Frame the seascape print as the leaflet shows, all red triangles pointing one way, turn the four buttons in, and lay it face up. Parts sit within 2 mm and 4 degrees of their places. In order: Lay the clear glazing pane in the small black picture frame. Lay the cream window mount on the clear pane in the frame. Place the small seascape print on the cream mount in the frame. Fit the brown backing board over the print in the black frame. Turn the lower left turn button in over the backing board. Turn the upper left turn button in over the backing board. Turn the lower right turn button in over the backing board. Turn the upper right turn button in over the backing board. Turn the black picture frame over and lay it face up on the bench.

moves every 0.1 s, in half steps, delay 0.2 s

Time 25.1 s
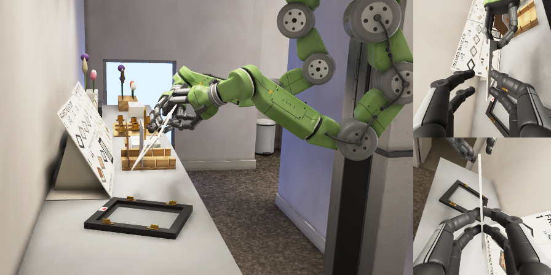C513 R468576604473549417416446495000t518493645i518506646m482506645r482493645e559551632 L480561571425543550560576525026t518521646i518479646m482479646r482521647e597565532

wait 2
L498504506498506490500t500495500i500504500m500504500r500494500
L492510512494514479500
L487512515489520470500t500495500i500504500m500504500
L484516518489522464500t500498499i500504499m500504499r500495498
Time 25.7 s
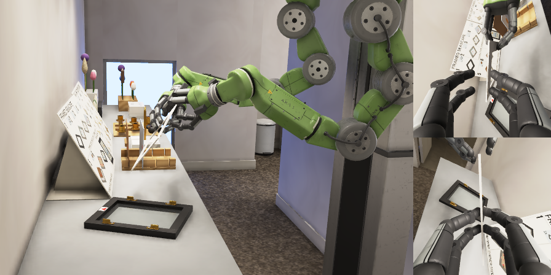C513 R468576604473549418416446495000t518493645i518506646m482506645r482493645e559551632 L480562571427545551563574524024t518520646i518480646m482480646r482520647e595565533

L483516520489518470500t500493498i500511497m500511497r500489496
L487516518493512478500t500497500i500503500m500503500r500498500
L496508510496508489500t500498501i500502501m500502501r500498501
L502500501t500498501i500501502m500501502r500499502
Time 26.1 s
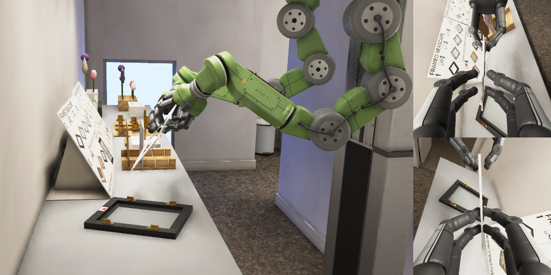C513 R468576603473550418416446495000t518493645i518506646m482506645r482493645e559551632 L476566575447564556580559509012t518514645i518486645m482486645r482512645e578560534

R504498498 L503498500500500500500t500497501i500503501m500503501r500497501
Lt500496500i500504500m500504500r500496500
Lt500495500i500505500m500505500r500495500
L501498498t500495500i500505500m500505500r500498500
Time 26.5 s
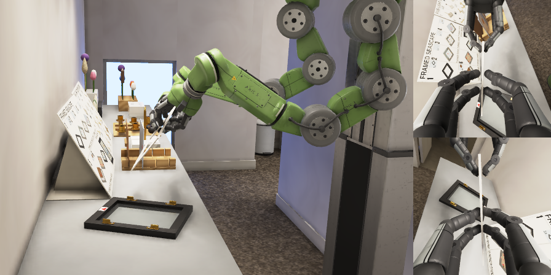C513 R468576604473549418416446495000t518493645i518506646m482506645r482493645e559551632 L476567577453567557584555505005t518510646i518489647m482489647r482509647e575558535

Lt500496498i500507497m500507497r500493497
Lt500487493i500520489m500520489r500479489
Lt500478486i500531479m500531479r500468479
Lt500476485i500533477m500533477r500465476
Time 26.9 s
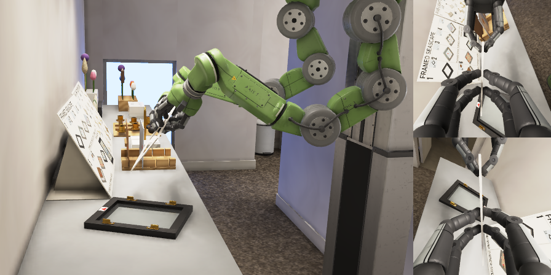C513 R468576604473549417416446496000t518493645i518506646m482506645r482493645e559551632 L475567577453567557584555505000t518507647i518492647m482492647r482507647e575558535

Rt500517491i500475485m500475486r500526485
Rt500506497i500491496m500491496r500509496 Lm500532478r500467477
Rt500499500i500501500m500501500r500499500 Lt500478486
Rt500499500r500499500
Rt500498500i500501500m500501500r500499500
R503498500i500501499m500502499r500499499
Rt500494500i500507500m500506500r500495500
Rt500493500i500509500m500508500r500492500
Rt500495501i500507501r500494501
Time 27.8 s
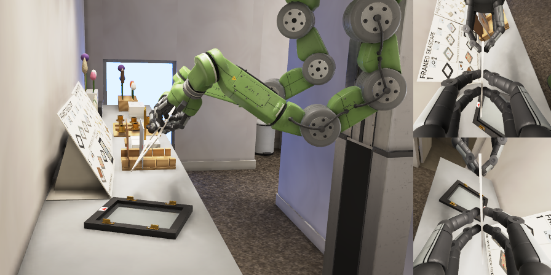C513 R468576604473549417416446495002t518490646i518509646m482509646r482490646e559551632 L475567577453567557584555505000t518506646i518493646m482494646r482506646e575558535

Rm500504501
hold
Rt500499500
R503496503
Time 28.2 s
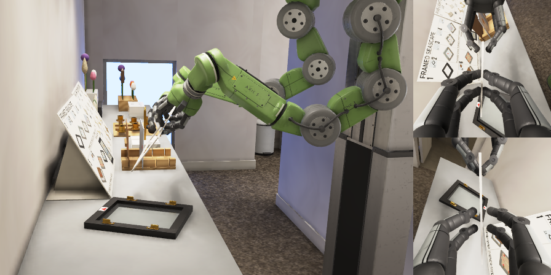C513 R468576604473549417416446495017t518484647i518517647m482517647r482484647e559551632 L475567577453567557584555505000t518506645i518493646m482494646r482506646e575558535

R510486519
R515476537501500498500 L502500494
R510476549508500497500 L504506477496502505500
R500482558518500492500 L505514451494502510500
R483494578532500485500 L511530424489504522500
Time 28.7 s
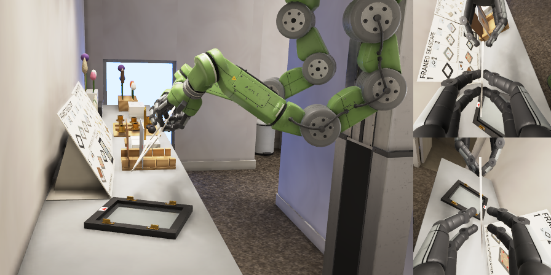C513 R470573608473550418416446495018t518483646i518517647m482517647r482484647e559550633 L475567577453567557584555505000t518506645i518493646m482494646r482506646e575558535

R465504597544502480500 L516546403482506530500
R455508607549502477500 L521554391477506536500
R449510613551504478500 L522554387473506537500
R448510617551506481500 L521550391471504533500
